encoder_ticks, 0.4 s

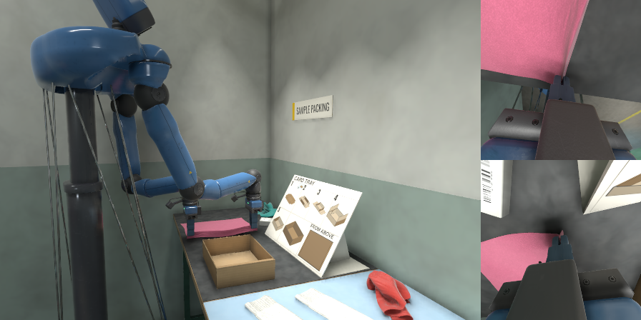R joints -7 18 80 0 -97 23, 545 -155 34, 1 0 -100, -27 -96 0, 3. L joints -57 -1 104 0 -103 41, 269 -76 32, 0 1 -100, -28 -96 -1, 3. Torso joints 722. Base. Camera -211 -1197 462, 55 83 -10, 83 -55 -1
1964,2252,2955,2048,944,2311,3,1397,2035,3228,2045,879,2514,3,722,0,0,2048

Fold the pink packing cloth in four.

1906,2250,3034,1996,908,2357,3,1456,2007,3340,2075,812,2465,3,722,0,0,2048
